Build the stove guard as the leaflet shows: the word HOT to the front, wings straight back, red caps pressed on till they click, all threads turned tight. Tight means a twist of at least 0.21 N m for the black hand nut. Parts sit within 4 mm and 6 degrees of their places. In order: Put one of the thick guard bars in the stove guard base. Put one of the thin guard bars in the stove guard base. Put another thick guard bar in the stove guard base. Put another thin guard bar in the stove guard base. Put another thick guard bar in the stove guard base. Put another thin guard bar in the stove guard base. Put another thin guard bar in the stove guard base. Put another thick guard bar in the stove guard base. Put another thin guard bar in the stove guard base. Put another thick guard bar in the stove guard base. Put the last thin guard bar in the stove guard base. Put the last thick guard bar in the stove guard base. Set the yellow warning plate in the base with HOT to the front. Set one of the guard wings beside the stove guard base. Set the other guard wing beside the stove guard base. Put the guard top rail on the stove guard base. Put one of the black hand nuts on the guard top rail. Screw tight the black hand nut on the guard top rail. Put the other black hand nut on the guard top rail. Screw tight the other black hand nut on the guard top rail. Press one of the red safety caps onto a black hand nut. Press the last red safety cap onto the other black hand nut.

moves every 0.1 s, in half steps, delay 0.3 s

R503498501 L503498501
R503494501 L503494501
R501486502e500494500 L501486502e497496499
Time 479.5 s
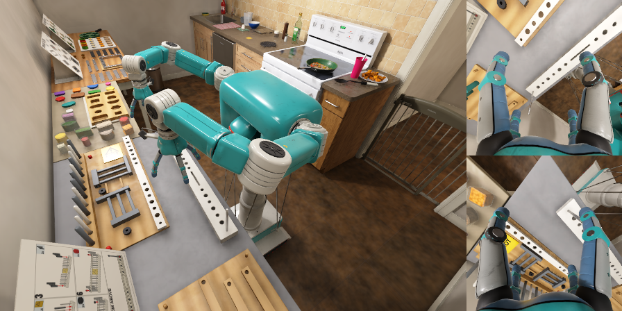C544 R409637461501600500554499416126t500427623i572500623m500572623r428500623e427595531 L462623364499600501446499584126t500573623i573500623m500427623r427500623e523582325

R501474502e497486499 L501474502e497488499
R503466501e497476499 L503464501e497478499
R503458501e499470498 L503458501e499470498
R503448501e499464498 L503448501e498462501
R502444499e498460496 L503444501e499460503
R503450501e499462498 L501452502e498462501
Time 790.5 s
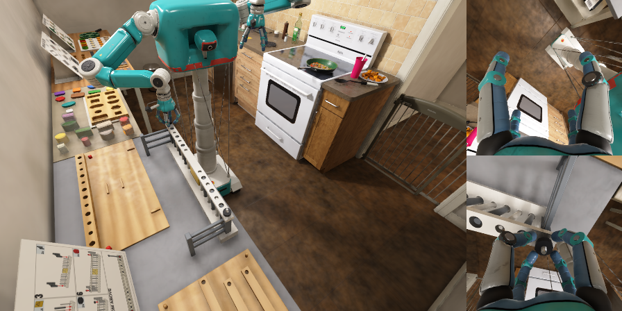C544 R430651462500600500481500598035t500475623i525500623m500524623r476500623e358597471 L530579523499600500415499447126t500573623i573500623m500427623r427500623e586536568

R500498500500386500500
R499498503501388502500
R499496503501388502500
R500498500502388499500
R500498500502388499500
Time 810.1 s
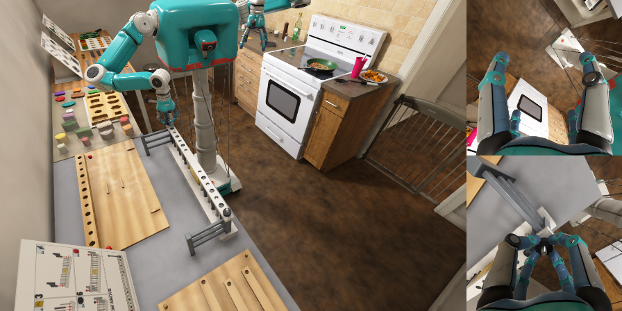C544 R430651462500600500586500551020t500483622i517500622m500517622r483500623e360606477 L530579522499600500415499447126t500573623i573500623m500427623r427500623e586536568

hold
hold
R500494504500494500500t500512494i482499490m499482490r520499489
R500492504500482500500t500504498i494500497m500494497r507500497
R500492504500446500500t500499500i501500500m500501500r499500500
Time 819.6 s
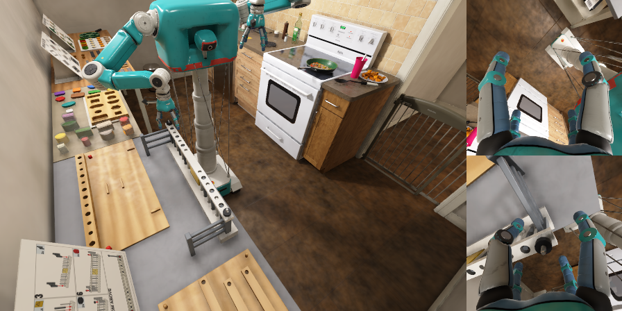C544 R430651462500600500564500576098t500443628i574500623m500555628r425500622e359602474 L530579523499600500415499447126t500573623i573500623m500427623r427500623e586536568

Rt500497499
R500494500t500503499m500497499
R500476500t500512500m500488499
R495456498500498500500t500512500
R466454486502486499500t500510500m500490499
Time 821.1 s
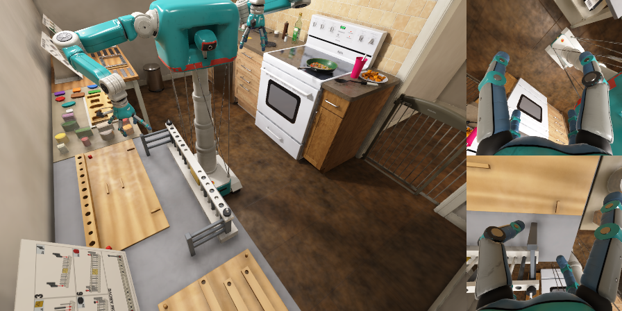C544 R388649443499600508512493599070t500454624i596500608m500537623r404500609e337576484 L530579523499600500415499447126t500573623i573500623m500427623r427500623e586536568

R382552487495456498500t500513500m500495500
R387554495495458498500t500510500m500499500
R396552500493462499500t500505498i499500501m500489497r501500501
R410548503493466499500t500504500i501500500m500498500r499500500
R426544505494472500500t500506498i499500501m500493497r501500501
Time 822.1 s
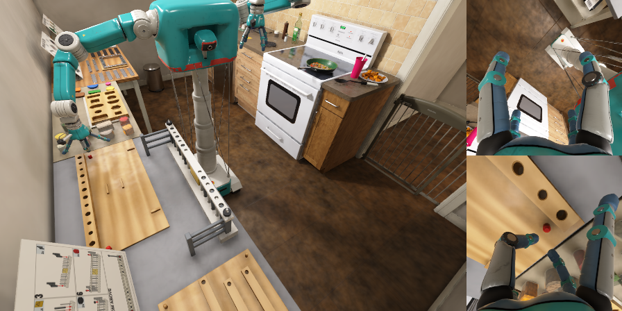C544 R335675436501600500448500585020t500481620i592500612m500515619r408500612e330580496 L530579523499600500415499447126t500573623i573500623m500427623r427500623e586536568

Ri503500497r497500497
Ri503500497
Rr497500497
hold
Ri501500499
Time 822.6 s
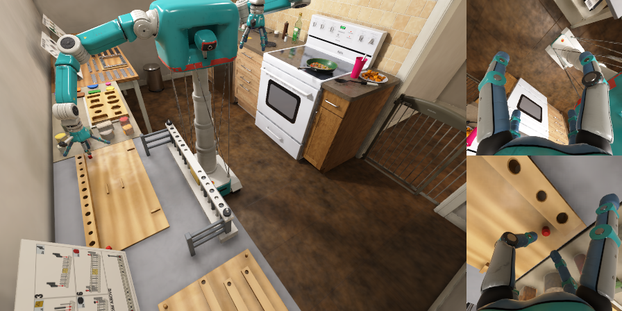C544 R335677436500600500447500585033t500477623i593500611m500523623r408500612e330583496 L530579523499600500415499447126t500573623i573500623m500427623r427500623e586536568

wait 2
R493514494500498500500
R490530487502496499500
R494536492
R497534497
R499520503
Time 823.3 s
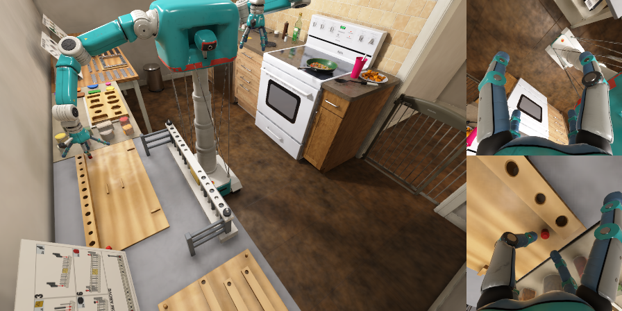C544 R334679435500600500447500585033t500476623i596500608m500523623r409500613e331584496 L530579523499600500415499447126t500573623i573500623m500427623r427500623e586536568

R501504502
hold
hold
hold
hold
Rt500509500m500492500r495500495
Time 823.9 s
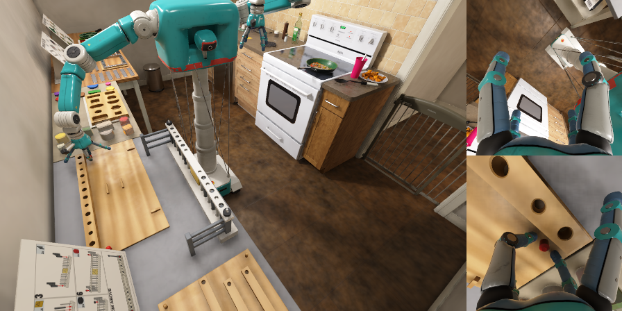C544 R334685434500600500446500584033t500476623i596500608m500523623r409500613e334591494 L530579523499600500415499447126t500573623i573500623m500427623r427500623e586536568

Rt500504499m500497499
Rt500506498i498500502m500492497r496500497
Rt500505500i501500500m500495500r496500496
Rt500503501m500497501
Rt500503501m500498502
Rt500503500m500496500
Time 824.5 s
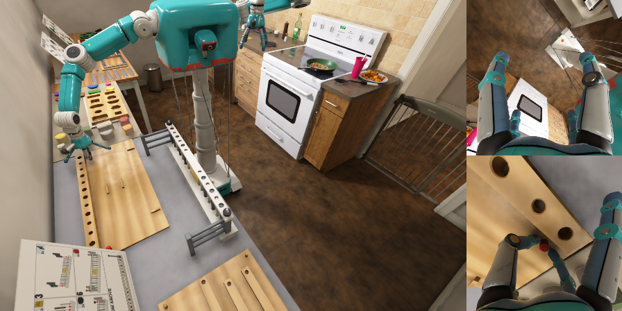C544 R334685434500600500446500584021t500483622i596500609m500517622r407500611e334591494 L530579523499600500415499447126t500573623i573500623m500427623r427500623e586536568

Rt500504498i500500499m500495498r499500500
Rt500502500m500497500
Rt500503499i501500499m500495498
Rt500506497i500500499m500491495r504500503
Rt500509495i497500502m500487493r505500504
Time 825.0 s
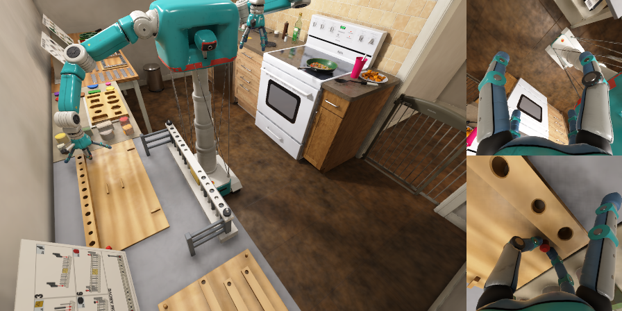C544 R334685434500600500446500584013t500487623i595500610m500514623r404500608e334591494 L530579523499600500415499447126t500573623i573500623m500427623r427500623e586536568

Rt500508496i495500504m500489495r505500504
Rt500508496i496500503m500489495r505500504
Rt500509496i497500502m500488494r505500504
Rt500508496r506500504
Rr506500504
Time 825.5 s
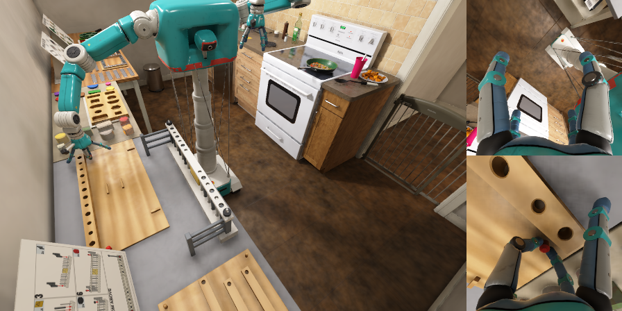C544 R334685434500600500446500584011t500488623i588500616m500512623r409500612e334591494 L530579523499600500415499447126t500573623i573500623m500427623r427500623e586536568

Ri501500499m500489494r506500504
Rt500507496m500490495r506500503
R500486500r505500503
R501464502i503500498r504500502
R522444500503500501500r504500502
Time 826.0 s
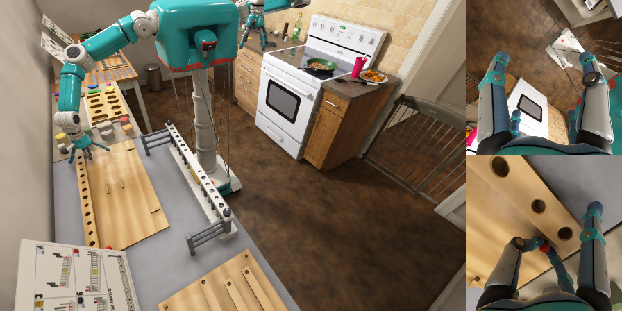C544 R334685434500600500446500584010t500488623i582500619m500512623r417500618e334591494 L530579523499600500415499447126t500573623i573500623m500427623r427500623e586536568

R562434498509500501500r503500501
R595430499512498502500m500489494
R611430501512498502500t500508496r502500501e507470475
R617432505511500500500e512482476
R617434510509500501500
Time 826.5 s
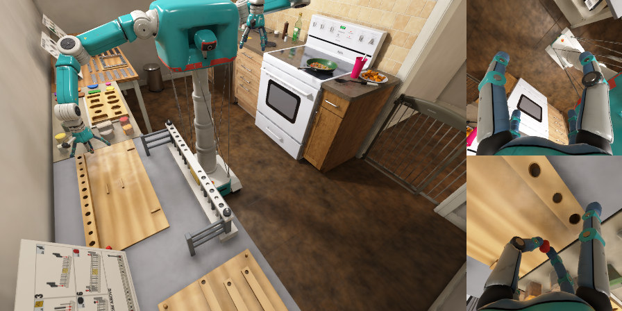C544 R343673434500600504446496584011t500488623i582500620m500512623r423500621e332583493 L530579523500600500415499447126t500573623i573500623m500427623r427500623e586536568

R615434515505500502500
R618436522503500503500
R616438528502500504500
R616442534499500503500
R615446543494502500500
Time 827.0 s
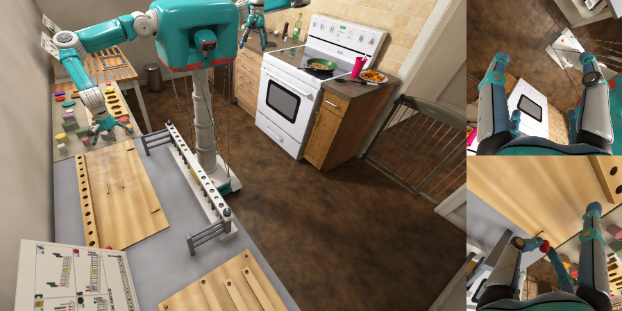C544 R372657437498599512445489583010t500488623i582500620m500512622r425500622e335576486 L530579523500600500415499447126t500573623i573500623m500427623r427500623e586536568

R617450551491502499500
R611462558491502499500
R608472561492502497500
R599484561491502495500
R585498558491500495500
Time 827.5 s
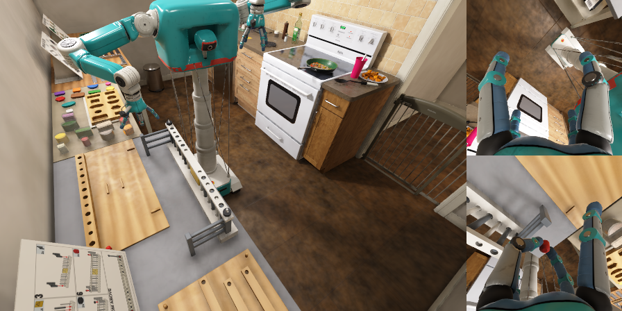C544 R407641449496600507446492584010t500488623i582500619m500512622r425500622e343580478 L530579523500600500415500447126t500573623i573500623m500427623r427500623e586536568

R562512546494500496500
R538524528
R519522514499500498500
R507510506
hold
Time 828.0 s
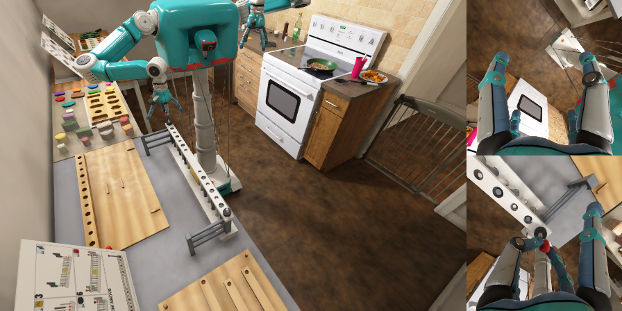C544 R429640463499600500446499584010t500488623i582500619m500512622r425500622e357592470 L530579523499600500415499447126t500573623i573500623m500427623r427500623e586536568

hold
hold
hold
R498498501
hold
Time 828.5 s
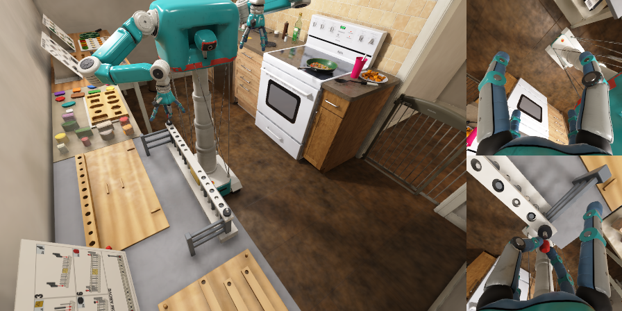C544 R431643464499600500446500584010t500488623i582500619m500512622r425500622e360595470 L530579523499600500415499447126t500573623i573500623m500427623r427500623e586536568

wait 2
R497500499497500499500
R497502497497500497500
R497504497496500495500
R497506497494500496500
R497506497
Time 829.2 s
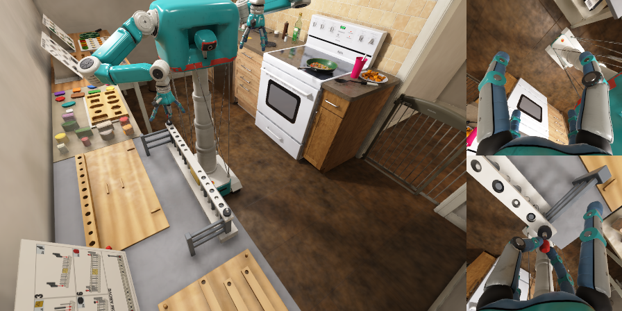C544 R431643464500600499446500584010t500488623i583500619m500512622r425500622e359595470 L530579523499600500415499447126t500573623i573500623m500427623r427500623e586536568

R497506499497500499500
R498506501
R498506501
R498508501
R501508502
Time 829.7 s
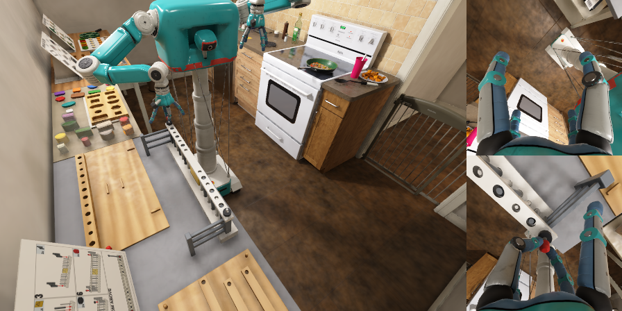C544 R430645462502600496446505584010t500488623i583500619m500512622r425500622e357595472 L530579523499600500415499447126t500573623i573500623m500427623r427500623e586536568

R501506502
R498504501t500509495m500490495
R498504501
Rm500490495
hold
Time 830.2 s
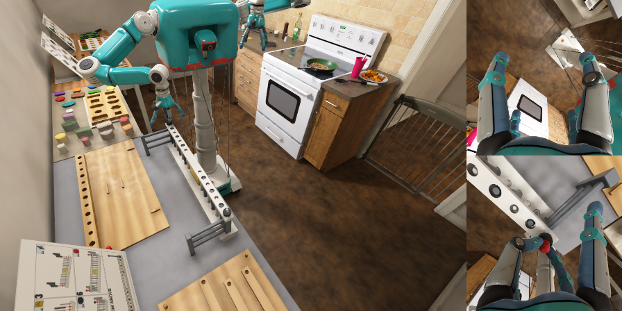C544 R430647462502600495446505584010t500488623i583500619m500512622r425500622e357596472 L530579523499600500415499447126t500573623i573500623m500427623r427500623e586536568

Rm500489495
Rt500510494m500486493r499500499
R498506501t500516490m500479487
R498508501m500478486
Rt500516490m500477486
R498508501
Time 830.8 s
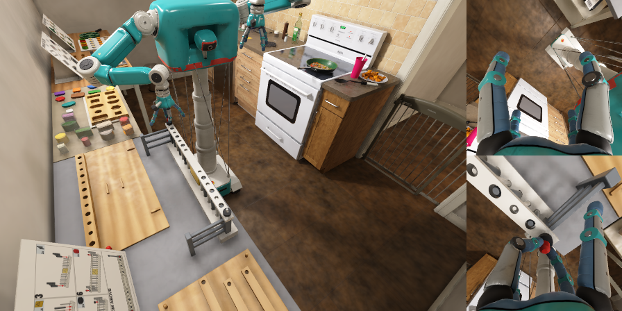C544 R430648462503600495446505584010t500489622i583500619m500512622r425500622e357596472 L530579523499600500415499447126t500573623i573500623m500427623r427500623e586536568

R499508503
R499508503
R499510503
hold
R498510501
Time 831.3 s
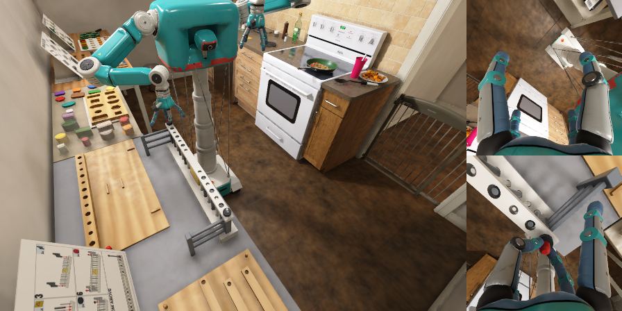C544 R430649462503600495447506584009t500490622i583500619m500512622r424500621e357597473 L530579523499600500415499447126t500573623i573500623m500427623r427500623e586536568

hold
hold
R498510501
hold
R498512501
hold
R498510501m500479488r501500501
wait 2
R500502500t500509496i501500499m500489495
R498506501t500499500i501500500m500499500r499500499
R498510501t500498500m500501500
R498510501t500497500i501500499m500502500
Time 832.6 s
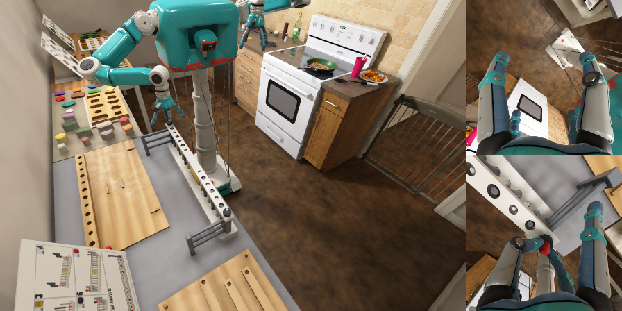C544 R430649462503600495447505584008t500489622i583500619m500511621r424500622e357597473 L530579523499600500415499447126t500573623i573500623m500427623r427500623e586536568

Rt500497500m500504501
R498508501t500491501i504500497m500510502r494500497
Rt500488502i509500494m500513503r490500494
Rt500489501i510500493m500516504r488500493
Rt500496500i509500493m500518505r487500492
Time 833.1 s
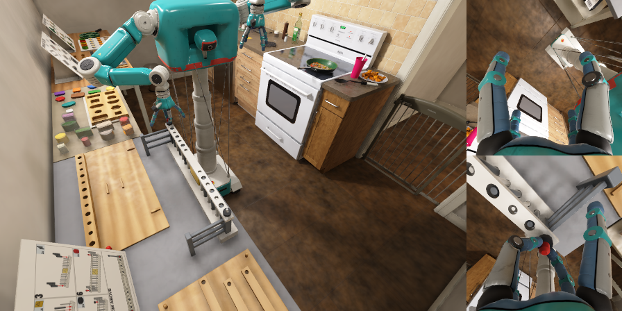C544 R430649462503600495447506584011t500487621i582500619m500512620r424500621e357597473 L530579523499600500415499447126t500573623i573500623m500427623r427500623e586536568

Rm500519506r490500494
Rt500501500i503500497m500520506r493500495
Ri503500497m500520507
R497496503r498500498
R501476502m500497500
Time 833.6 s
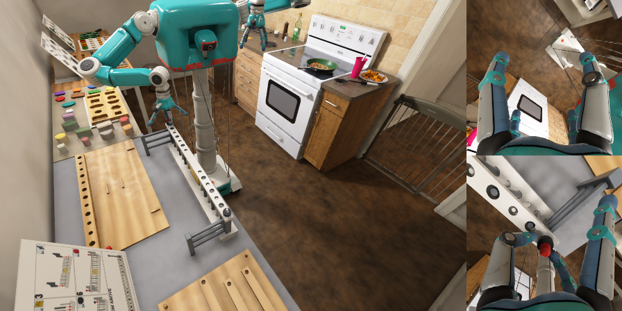C544 R430649462503600495447506584028t500475623i593500611m500517619r407500612e357597473 L530579523499600500415499447126t500573623i573500623m500427623r427500623e586536568

R501458502m500490498
R500442500m500490498
R498442501m500494499
R498454501
R498470501
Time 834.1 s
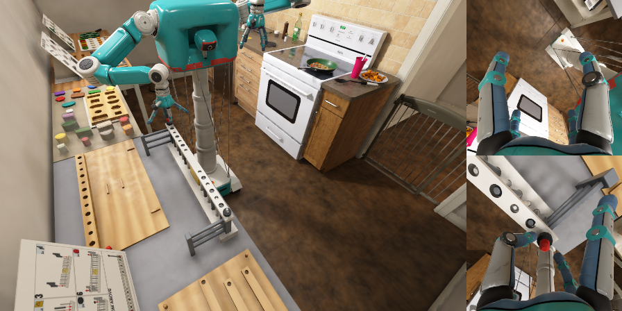C544 R430646462502600496446505584040t500476623i593500612m500530625r404500609e357595472 L530579523499600500415499447126t500573623i573500623m500427623r427500623e586536568

hold
R501496502
hold
hold
hold
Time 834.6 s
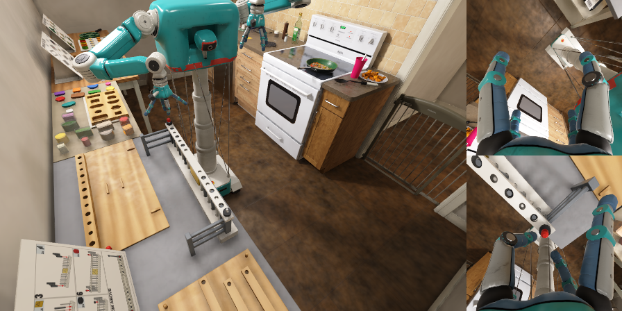C544 R430636462502600495446505584035t500476623i593500612m500524623r404500609e357591470 L530579523499600500415499447126t500573623i573500623m500427623r427500623e586536568

hold
B505500500
B512500500
B520500501
B529500501
B538500503
B545500504
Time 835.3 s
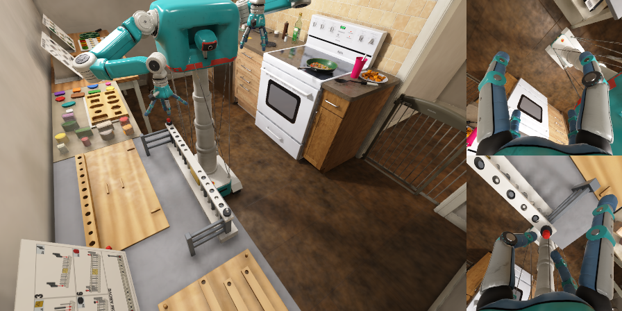C544 R431635462503600495446505584035t500476623i593500612m500524623r404500609e359591467 L531579522500600500415499447126t500573623i573500623m500427623r427500623e588536566

B551501505
B556501506
B562501506
B566501505
B568502505
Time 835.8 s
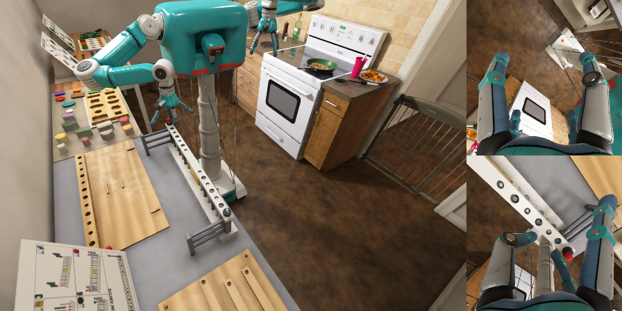C544 R443636442502600495446505584035t500476623i593500612m500524623r404500609e370591449 L543579502500600500415499447126t500573623i573500623m500427623r427500623e599536547

B569502504
B569502501
B568502500
B566502500
B562502498
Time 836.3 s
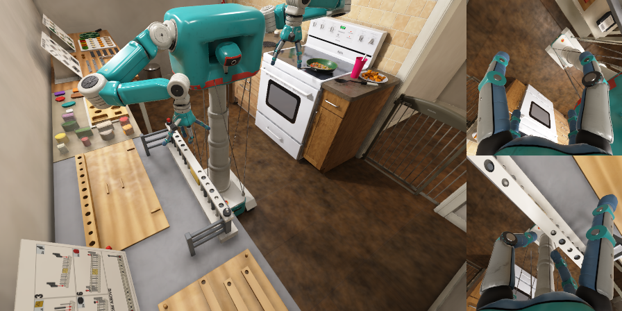C544 R462636413502600496445505583035t500476623i593500612m500524623r404500609e391591416 L561579475499600500416499446126t500573623i573500623m500427623r427500623e618536519

B557502497
B553502497
B547502497
B538502496
B531501494
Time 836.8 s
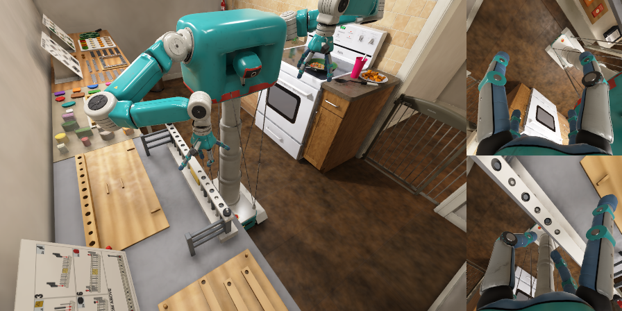C544 R483636383502600496444505583035t500476623i593500612m500524623r404500609e411591385 L581579446499600500417499445126t500573623i573500623m500427623r427500623e637536491

B523502492
B514502492
hold
hold
hold
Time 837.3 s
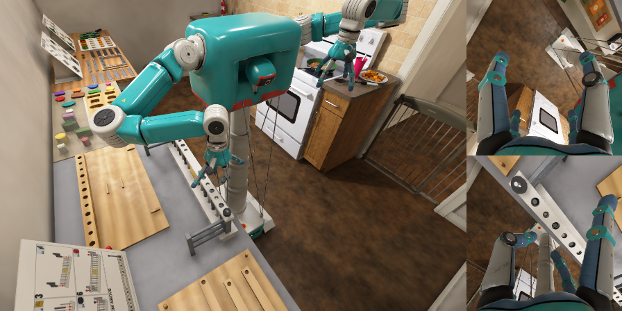C544 R496636364502600496443505582035t500476623i593500612m500524623r404500609e423591368 L594579428499600500417499444126t500573623i573500623m500427623r427500623e648536476

hold
hold
hold
hold
hold
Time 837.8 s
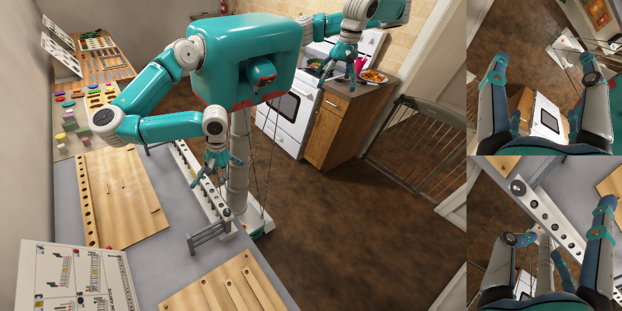C544 R495636363503600495444505583035t500476623i593500612m500524623r404500609e423591368 L594579427500600500417499445126t500573623i573500623m500427623r427500623e649536473

R481506495502502499500t500503501m500497500 B500500500
R462516486506504500500t500504499i503500497m500492497r501500501
R434530476510508498500t500502500i504500497m500497500r499500500
R410540466512510497500t500505498i503500497m500493497r501500501
R394544464512512497500t500509497i500500499m500488495r503500503
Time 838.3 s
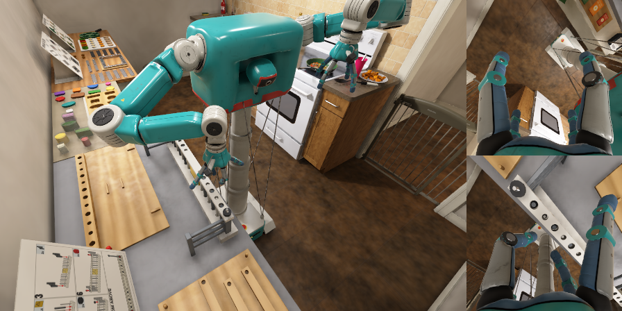C544 R495636363503600496444505583034t500476623i593500612m500524623r404500609e421590369 L594579426499600500417499445126t500573623i573500623m500427623r427500623e649536473

R390546466511514495500t500500501i502500498m500502501r500500499
R387546467508514494500r498500498
R386544470507514495500t500495502
R383542475504514494500
R382540478501516493500
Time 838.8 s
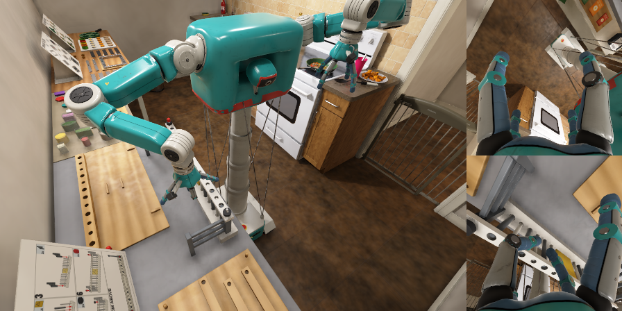C544 R470648354506600507454497588015t500484621i594500610m500513620r406500611e404580381 L594579426499600500416499445126t500573623i573500623m500427623r427500623e649536473

R379538481500518494500e472486542
R379534481497518493500
R380530478492518492500
R382528476490518491500
R390524475488516492500
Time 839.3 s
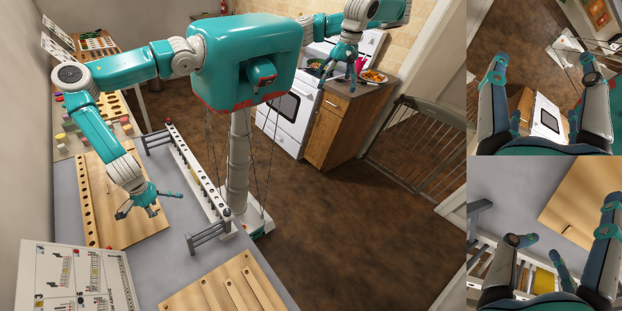C544 R438660346513599509467496594027t500480623i596500608m500520623r403500608e394571392 L594579426499600500417499445126t500573623i573500623m500427623r427500623e649536473

R404520473487514495500
R418520469488512496500
R435522469490508496500
R462528472493504499500
R488530477
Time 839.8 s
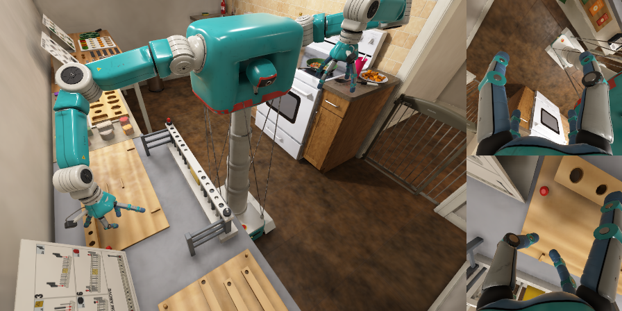C544 R410667339521598498481506598027t500480623i596500608m500520623r403500608e390576401 L594579426499600500417499445126t500573623i573500623m500427623r427500623e649536473

R501516487
R501504497500500500500
hold
hold
hold
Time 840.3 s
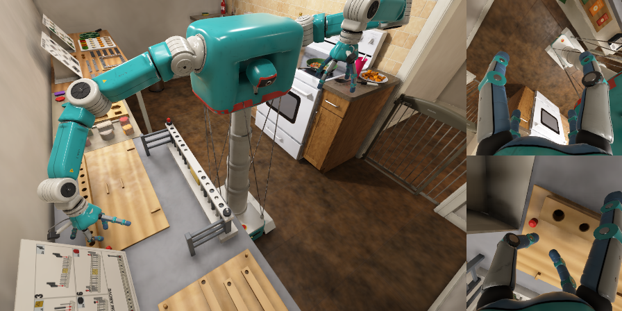C544 R399674331523597491487512598027t500480623i596500608m500520623r403500608e394586399 L594579426499600500417499445126t500573623i573500623m500427623r427500623e649536473

hold
hold
hold
R501504487
R504512472
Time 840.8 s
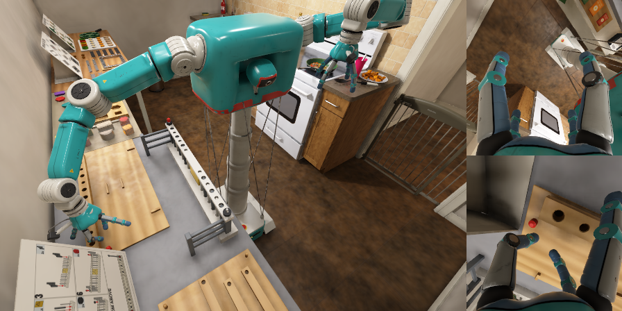C544 R399674331523597491487512598027t500480623i596500608m500520623r403500608e394587399 L594579426499600500417499445126t500573623i573500623m500427623r427500623e649536473

R507520469
R506524472
R508524482
R510522492
R509520496
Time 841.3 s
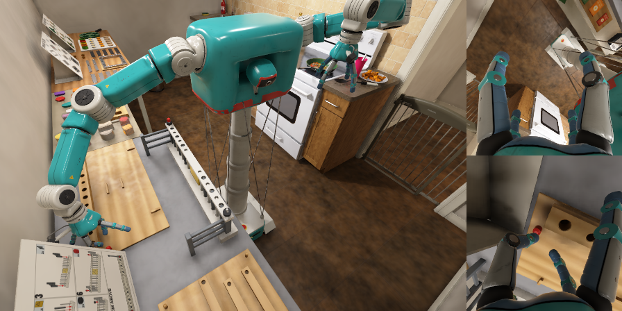C544 R400677327523597491487512598027t500480623i596500608m500520623r403500608e398591394 L594579426499600500416499445126t500573623i573500623m500427623r427500623e649536473

R509516496
R508510499
R509504501
hold
hold
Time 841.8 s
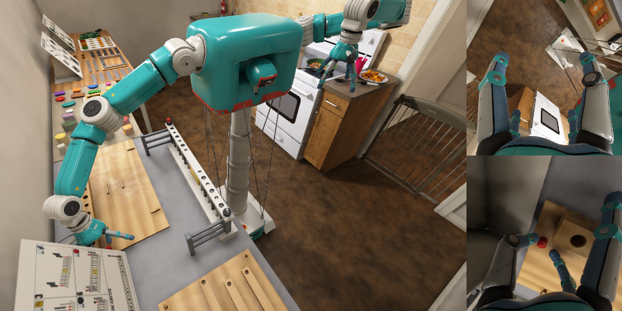C544 R402684323523597491487512598027t500480623i596500608m500520623r403500608e403597390 L594579426499600500416499445126t500573623i573500623m500427623r427500623e649536473

R500498500
hold
R500498500500498500500
hold
hold
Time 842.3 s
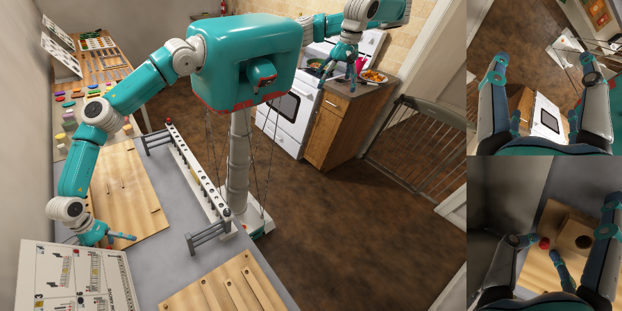C544 R403685323523597491487512598027t500480623i596500608m500520623r403500608e403597390 L594579426499600500417499445126t500573623i573500623m500427623r427500623e649536473

R499498503t500504500m500496500
R496498502t500505500m500495500
Rt500505500m500495500
Rt500505500m500495500
Rt500502500m500498500
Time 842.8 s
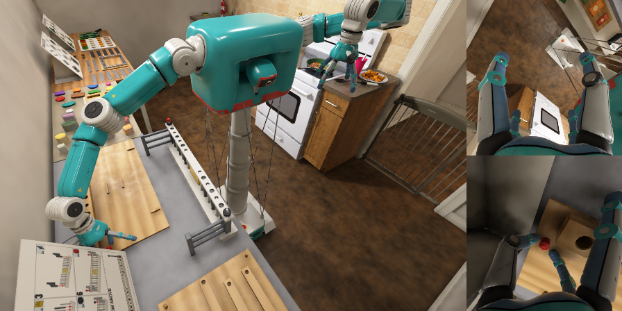C544 R403685323523597491486512598024t500481623i596500608m500519623r403500608e404597390 L594579426499600500417499445126t500573623i573500623m500427623r427500623e649536473

Rt500504498i498500502m500493497r502500502
Rt500508496i495500504m500488494r505500504
Rt500509495i495500504m500486493r505500504
Ri495500504m500488494r505500504
Rt500508496i495500504r505500504
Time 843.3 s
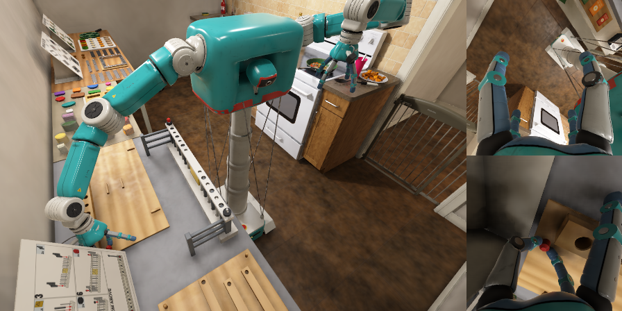C544 R403685323523597491486512598013t500487623i596500609m500513623r404500609e404597390 L594579426499600500416499445126t500573623i573500623m500427623r427500623e649536473

Ri495500504r505500504
R493488503i494500504r506500504
R486476508i494500504r506500504
R482462518i494500504r506500504
R483452531i494500503r506500503
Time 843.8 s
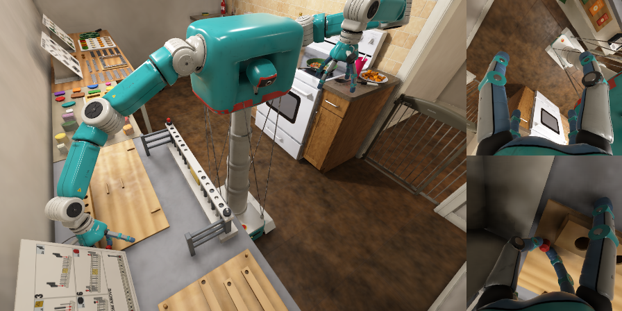C544 R403684323523597491486512598011t500488622i588500615m500512622r412500615e404597390 L594579426499600500416499445126t500573623i573500623m500427623r427500623e649536473

R495444550504498500500
R515440563509496501500i496500502r503500502e455428543
R555442564516492502500i496500502r504500502e470426526
R590446555520486502500
R611450532518482501500i497500501r502500501
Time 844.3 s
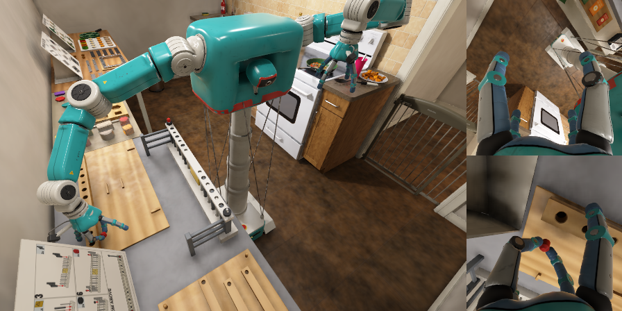C544 R400674330522597492486511598011t500488622i580500620m500512622r420500620e395587397 L594579426499600500416499445126t500573623i573500623m500427623r427500623e649536473

R621454510513482501500r502500500
R624454496507484501500
R622452490503484501500
R619450489499484498500
R622450490497486497500
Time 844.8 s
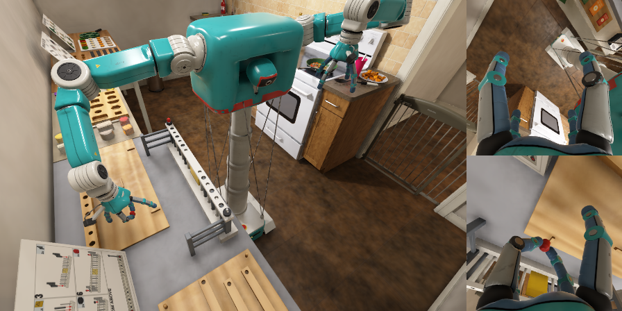C544 R427659342519598510471496596011t500488622i575500622m500512622r424500622e392571396 L594579426499600500417499445126t500573623i573500623m500427623r427500623e649536473

R621452493497486497500
R621452495494486496500
R624454500492488497500
R623462503491490495500
R617470505491490495500
